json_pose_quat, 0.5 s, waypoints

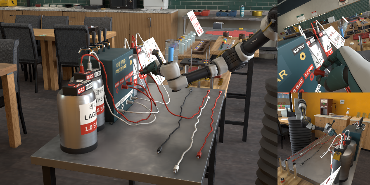R 338 -734 205, 47 -74 -48, -71 -64 30, 4, tips 17 33 124, 18 58 125, 7 45 63, -10 43 56, -22 42 51. Base. Camera 1125 790 630, -42 -85 -30, -90 45 0
{"arm": {"position": [0.338, -0.734, 0.205], "rotation": [0.318, 0.814, -0.279, 0.397], "gripper": 0.004, "thumb": [0.017, 0.033, 0.124], "index": [0.018, 0.058, 0.125], "middle": [0.007, 0.045, 0.063], "ring": [-0.010, 0.043, 0.056], "little": [-0.022, 0.042, 0.051]}, "base": [0.000, 0.000, 0.000]}

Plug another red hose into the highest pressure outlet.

{"arm": {"position": [0.326, -0.775, 0.151], "rotation": [0.197, 0.881, -0.344, 0.259], "gripper": 0.000, "thumb": [0.019, 0.050, 0.118], "index": [0.019, 0.040, 0.118]}}
